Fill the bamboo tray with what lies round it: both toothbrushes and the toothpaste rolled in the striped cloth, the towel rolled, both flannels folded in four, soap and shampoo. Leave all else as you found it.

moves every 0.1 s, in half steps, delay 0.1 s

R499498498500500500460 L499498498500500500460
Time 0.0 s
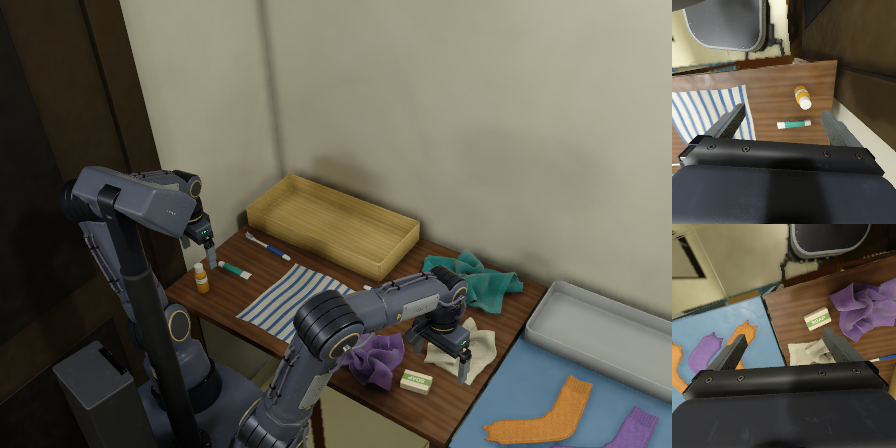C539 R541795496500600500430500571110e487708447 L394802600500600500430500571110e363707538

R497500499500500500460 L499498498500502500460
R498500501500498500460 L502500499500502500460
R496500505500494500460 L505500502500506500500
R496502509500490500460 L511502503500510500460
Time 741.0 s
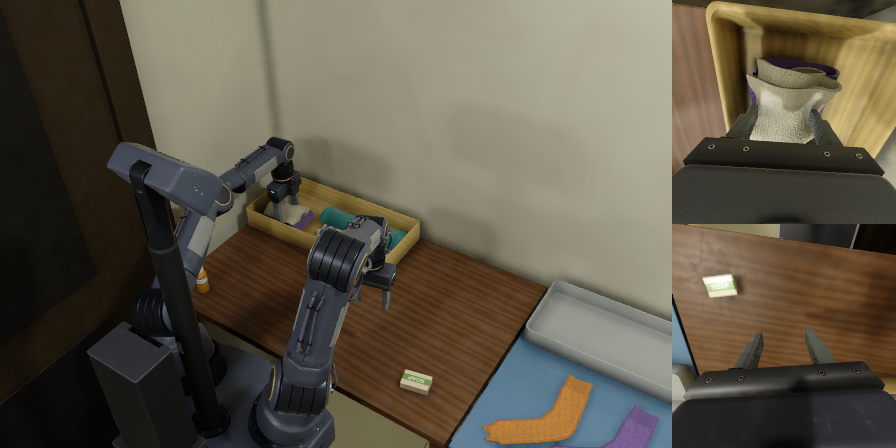C539 R507803551500600500408500540060e491706484 L445831683501600502557498582074e405765613

hold
L499492496
L499486496
L498478497502500499500
L498472497
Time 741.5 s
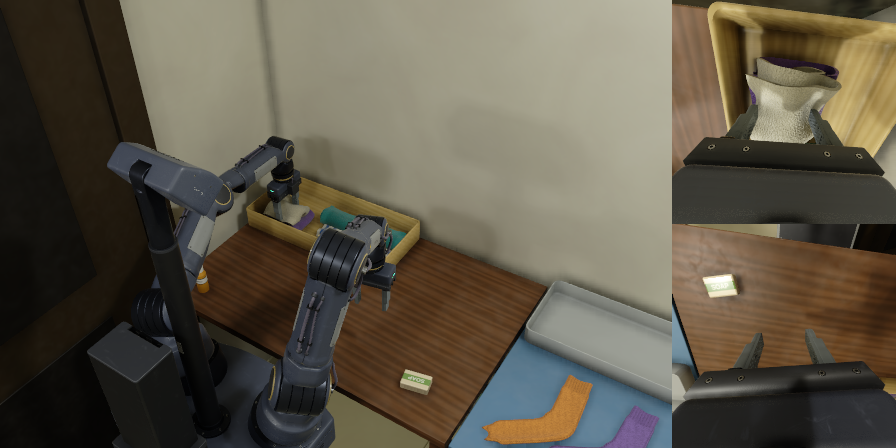C539 R507803551500600500408500540060e491706484 L445830682501600502557498582074e405765613

L498466497502500496500
L501466494502500496500
L498462494505500497500
L500458493505500497500
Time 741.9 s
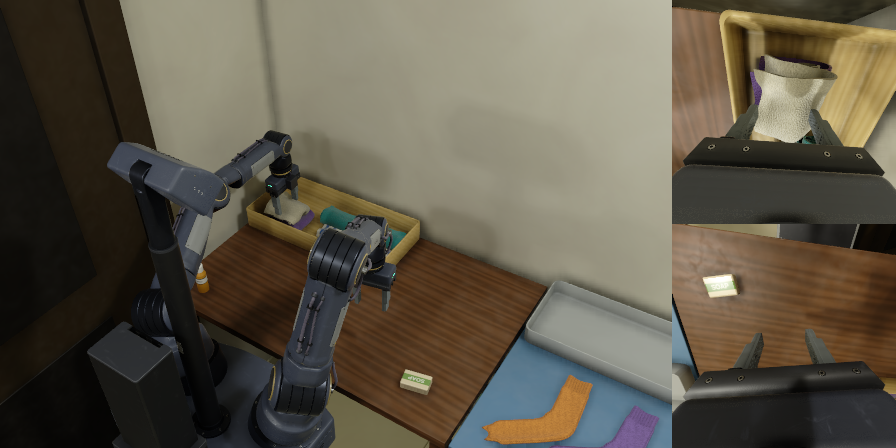C539 R507803551500600500408500540060e491706484 L445824682503600504556495582074e403760612

L500454490507500495500
L502456489507500495500
L500464490505500497500
L500472493503500498500
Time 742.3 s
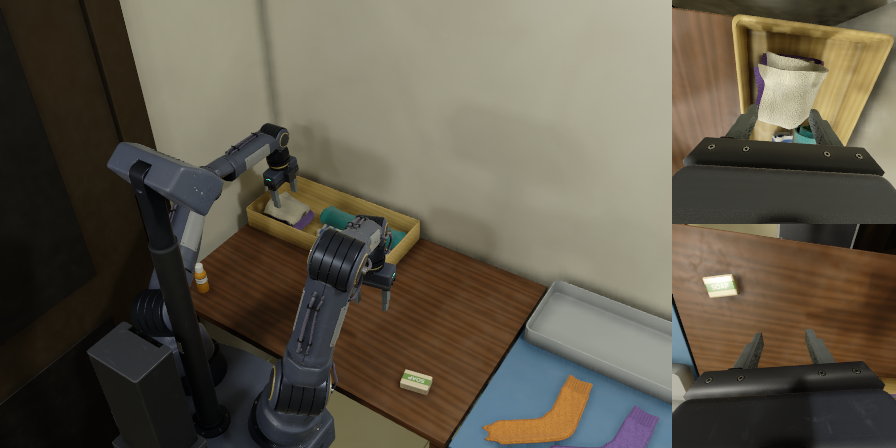C539 R507803551500600500408500540060e491706484 L445815681506600508556490582074e399752610

L501486494
hold
hold
hold
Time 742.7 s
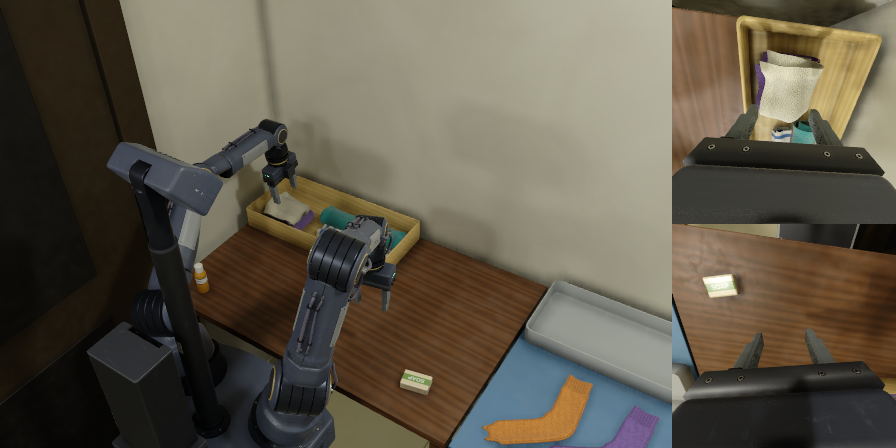C539 R507803551500600500408500540060e491706484 L445812680507599509556488582074e398750609

L499504503502500499460
L500510507502500499460
L504516512500500500460
L506520515
L505524514500502500460
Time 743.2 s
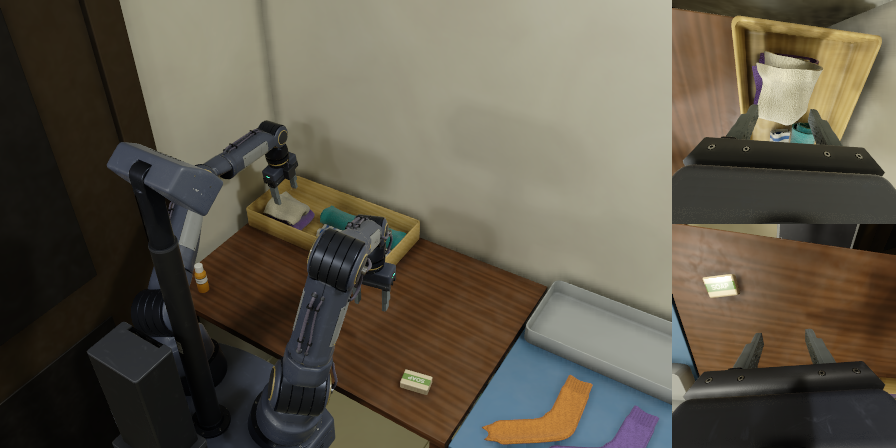C539 R507803551500600500408500540060e491706484 L446814682507599510556488582065e399752610

L504526512502502499465
L503522508
L502522503501500502500
L500518500
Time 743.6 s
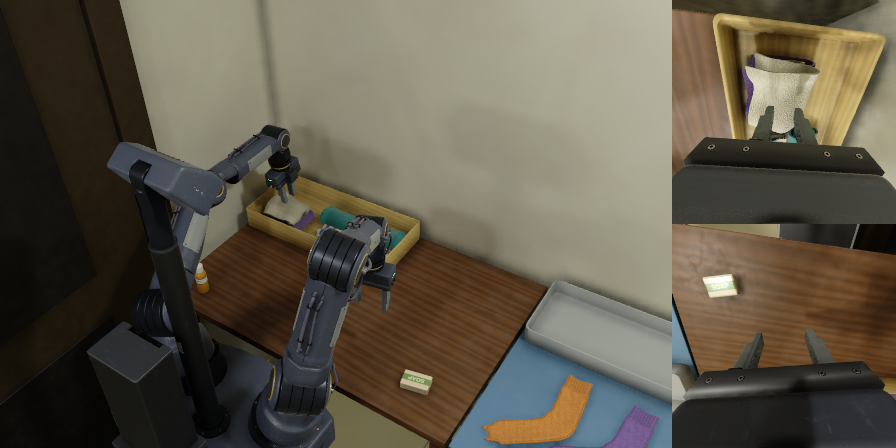C539 R507803551500600500408500540060e491706484 L447819685508599510557488581021e402757612

L500520500498500501500
L498514501
L500510500
hold
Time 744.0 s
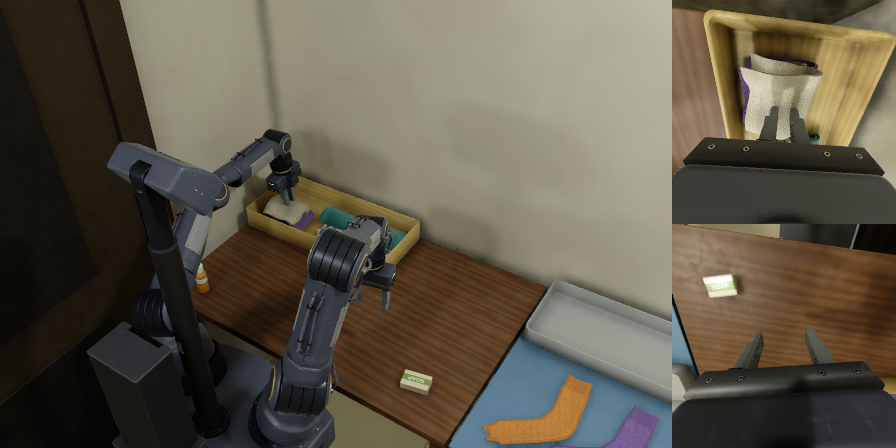C539 R507803551500600500408500540060e491706484 L447823685507599509557489581016e403760612

hold
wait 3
L501500497
L501502497498500501500
L498504497
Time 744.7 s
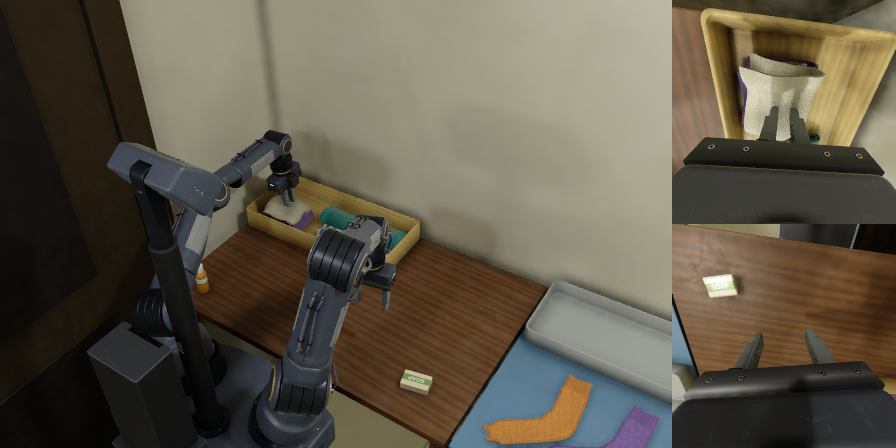C539 R507803551500600500408500540060e491706484 L447824685507599509557489581016e403761612

L498506497
L498508497
L501510497
L501512497498498501500
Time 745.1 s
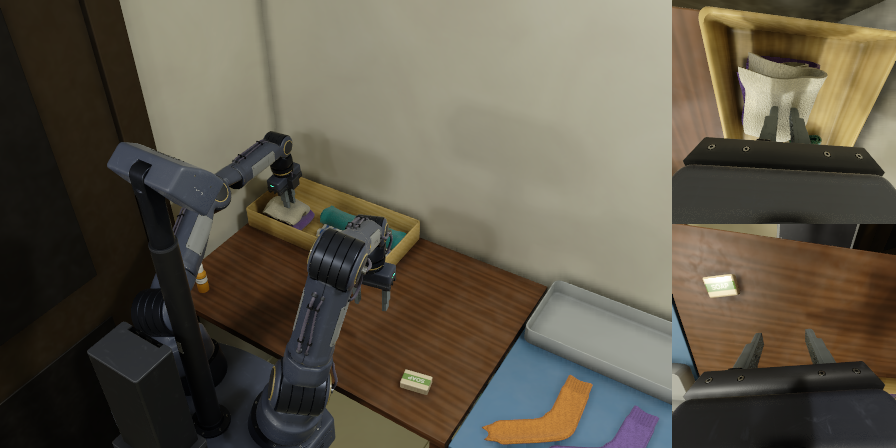C539 R507803551500600500408500540060e491706484 L447826685506599508557490582016e404762613

L499512498
L498510497
L498510497
L498510497
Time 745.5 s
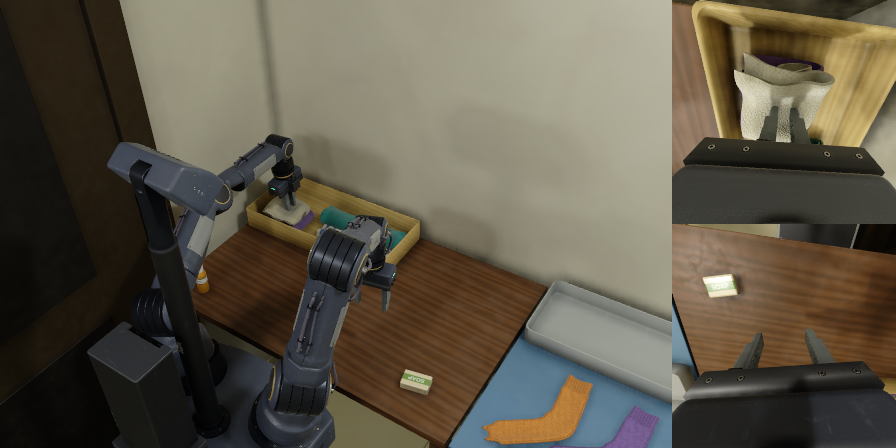C539 R507803551500600500408500540060e491706484 L447828685505600507556491582016e405764613

L501512497498500501500
L499512498
L501512497499500503500
L498512497
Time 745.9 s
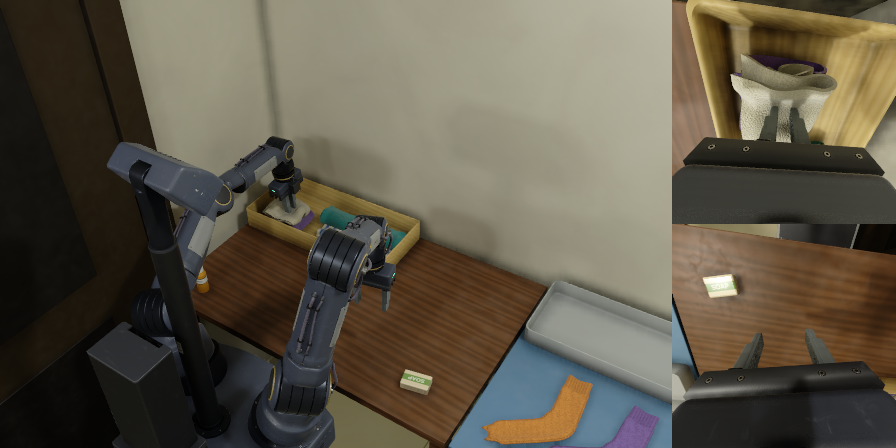C539 R507803551500600500408500540060e491706484 L447830685505600507556492582016e405765613

L499512496
L498510497
L499496498
L499496498
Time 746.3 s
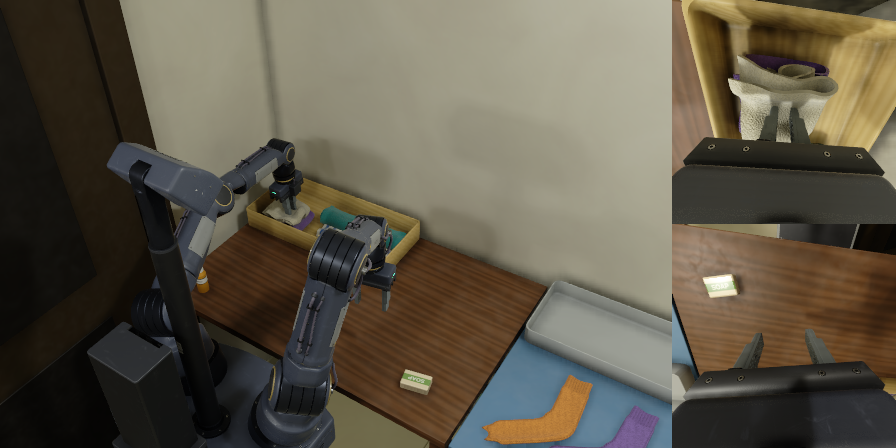C539 R507803551500600501408500540060e491706484 L447832685504600507556492582016e405766613

hold
hold
hold
hold
L499494498500498500514
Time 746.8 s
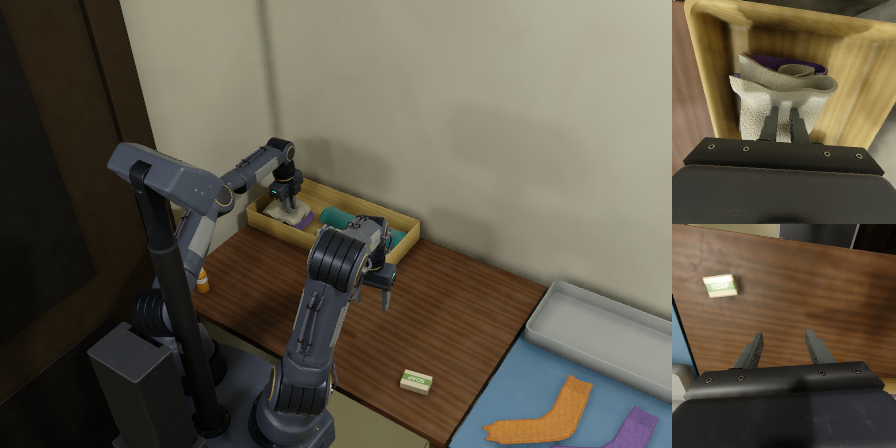C539 R507803551500600500408500540060e491706484 L447831685504600507556492582016e406766613

L498484497499494498500
L499472496501490497500
L499466496502486496500
L501464494502482496500
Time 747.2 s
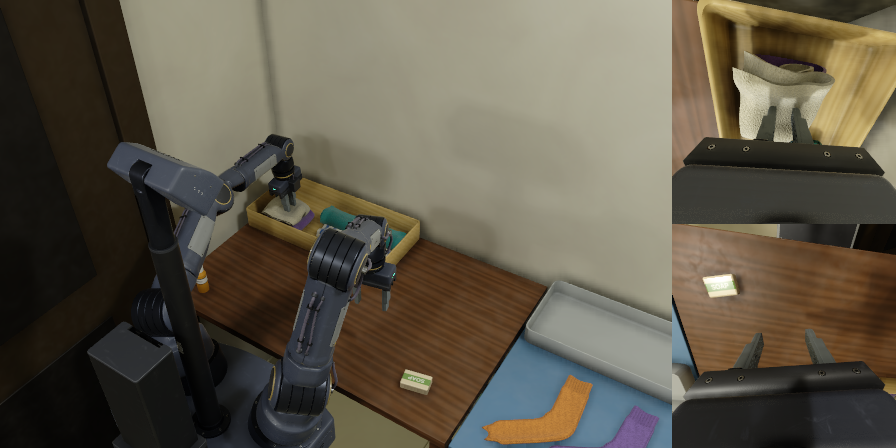C539 R507803551500600500408500540060e491706484 L447827685505600507552491585028e405764613

L500468493501480497522
L501474494499478498500
L501482494499476498500
L501488494498470497500
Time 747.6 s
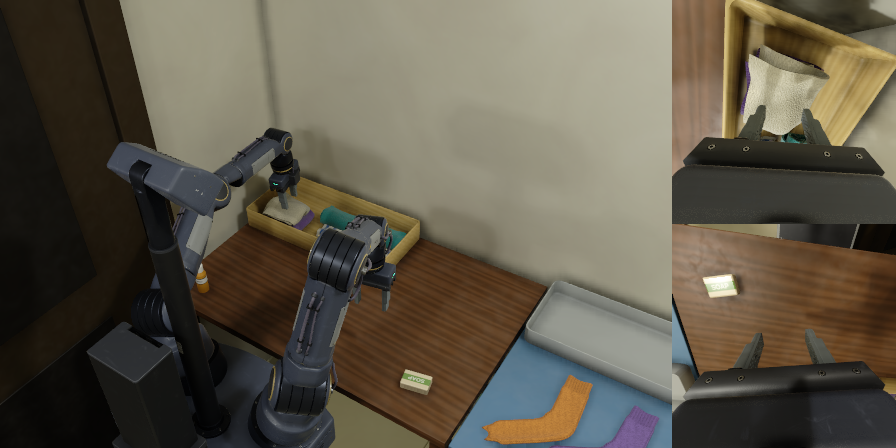C539 R507803551500600500408500540060e491706484 L447822685506600508538490592052e404760612

L502490492498466497500
L503490493498462497500
L504490492498462497500
L503492493498462497500
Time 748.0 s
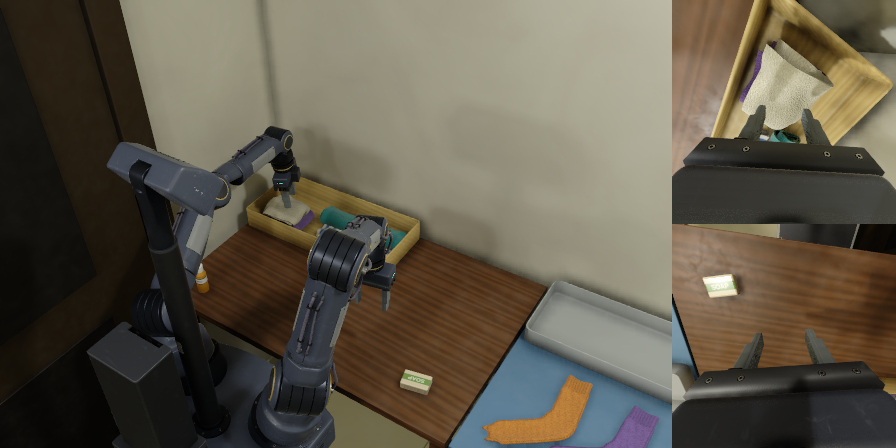C539 R507803551500600500408500540060e491706484 L448820684506600508514491599052e405758611

L504494492498462497500
L504496492498462497500
L504496492499464498500
L503496493499464498500
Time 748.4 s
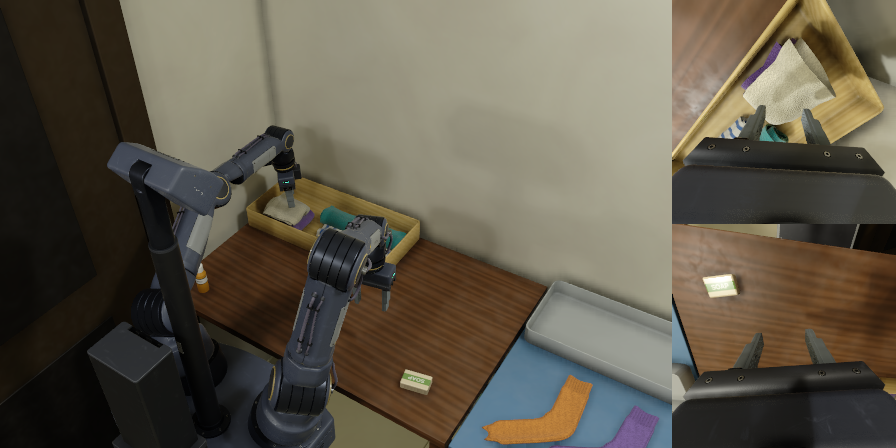C539 R507803551500600500408500540060e491706484 L449819683506600508486493599052e405757611

L504496492498464497500
L504496492498462497500
L504496492498464497500
L504496492498466497500
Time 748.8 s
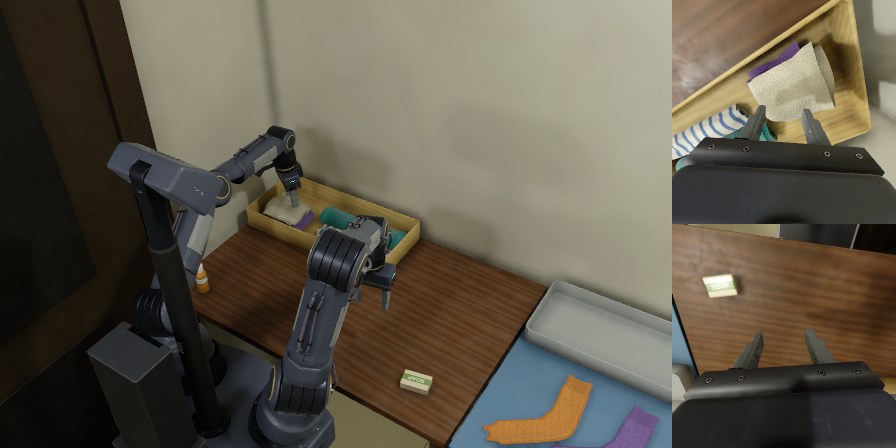C539 R507803551500600500408500540060e491706484 L450819682506600508461495592052e406756610

L503496493498466497500
L503498493499466498500
L503498493499468498500
L503498493498466497500
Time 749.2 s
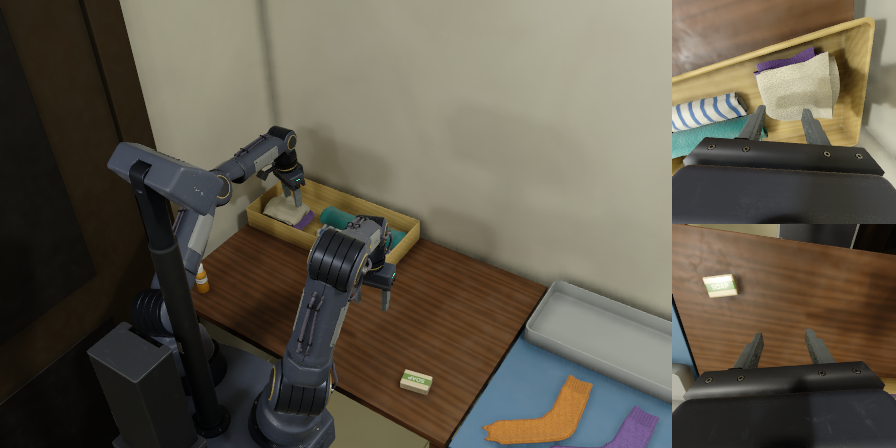C539 R507803551500600500408500540060e491706484 L451819681506600508439497579052e406754609

L503498493498466497500
L503498493499468498500
L503498493499474498500
L501498494501480497500
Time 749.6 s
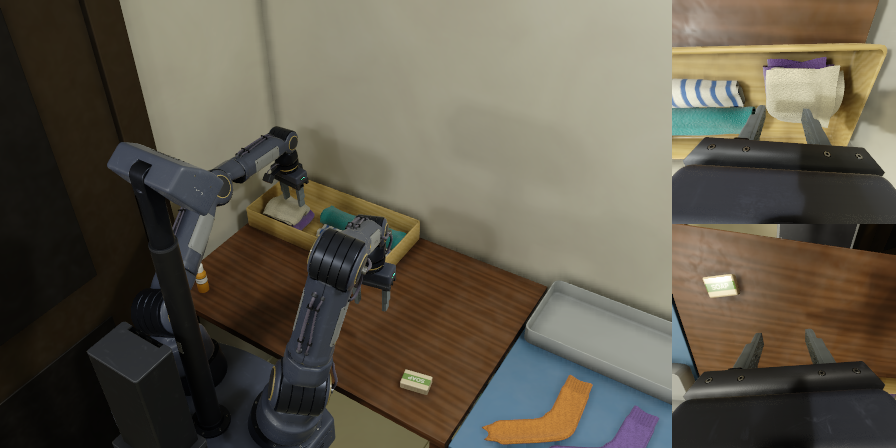C539 R507803551500600500408500540060e491706484 L452818680505600508423499563052e407753609

L499498496501486497500
hold
hold
hold
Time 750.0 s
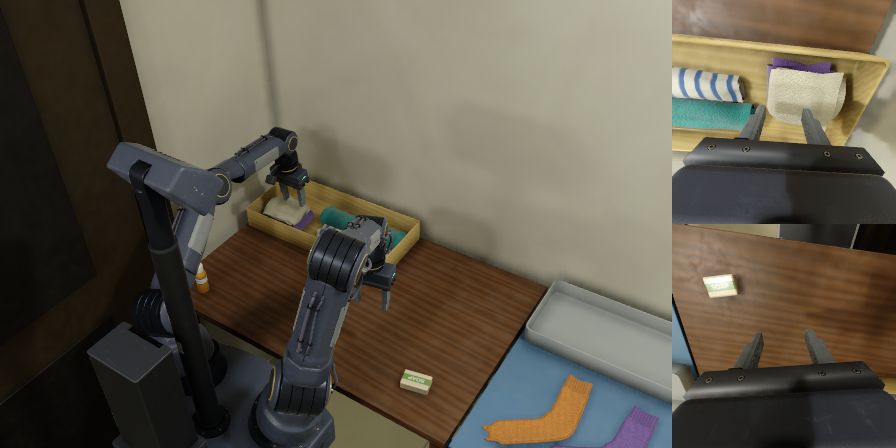C539 R507803551500600500408500540060e491706484 L452818679506599508418500557052e406752608

L502504496498500501500
L505510497
L508520494
L508524494498500501500
L507526493
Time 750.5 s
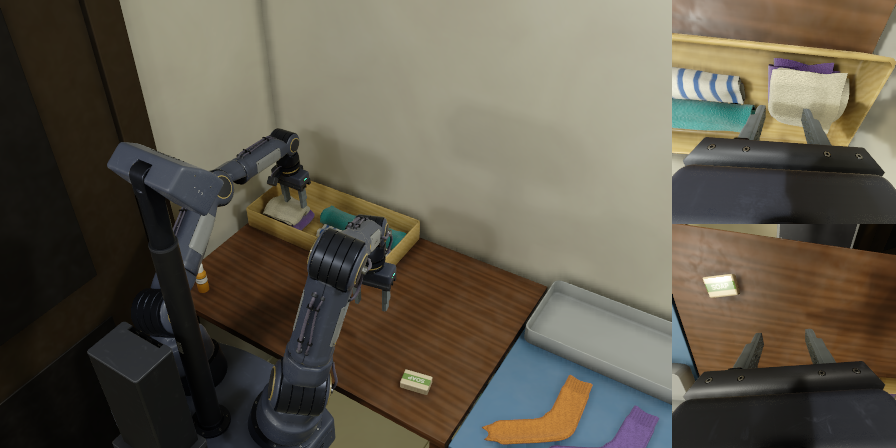C539 R507803551500600500408500540060e491706484 L453821679506600507418500557052e407754609

L507524495499500503500
L502522496499500503500
L502522496497502502500
L499518498
